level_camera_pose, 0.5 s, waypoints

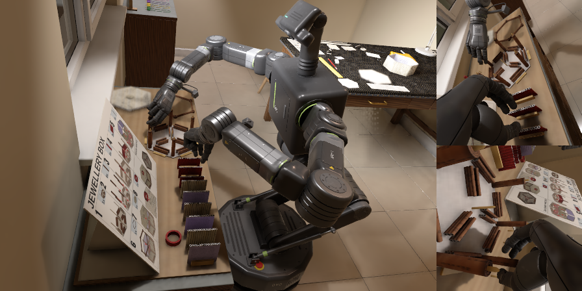R -161 702 1027, -63 77 -13, 17 -3 -99, 24, tips 15 27 124, 24 67 125, 6 67 125, -10 40 65, -21 39 59. L 36 638 767, 0 100 0, 42 0 -91, 20, tips 15 -29 124, 23 -64 125, 6 -64 125, -10 -40 66, -22 -40 60. Base. Camera 775, 9 61 79, 99 -14 0
R460675507437577487517497401024t500500500i500500500m500500500r500500500l500500500 L509660442500600500542500409020t500500500i500500500m500500500r500500500l500500500 B500500500

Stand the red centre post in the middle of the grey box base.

R446662500435575488517498401017t500506499i500497500m500495499r500500498l500500498 L509659442500600500542500409019
